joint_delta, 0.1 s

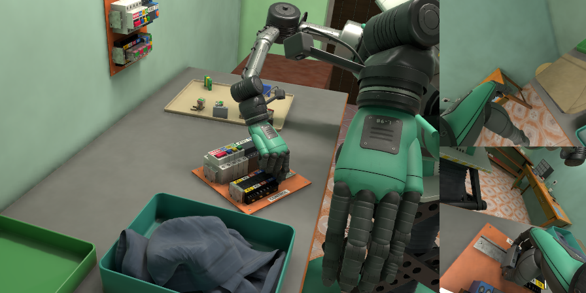R joints 114 29 -111 101 133 -54 -70, 413 30 35, 2 1 -100, -54 84 0, 29, tips 15 16 124, 15 75 125, 7 44 64, -10 42 57, -22 41 52. L joints 130 78 -80 85 55 -111 55, 471 577 327, -1 1 -100, -42 -91 -1, 96, tips 15 12 123, 21 -106 124, 4 -106 125, -13 -107 122, -28 -104 102. Torso joints 167. Base. Camera 641 903 628, -9 -86 -50, -100 8 4

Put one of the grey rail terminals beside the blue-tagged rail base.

R503501502500500499502485t500505500i500494499m500500503r500499502l500499502 L499501499501500501501500 B500500500
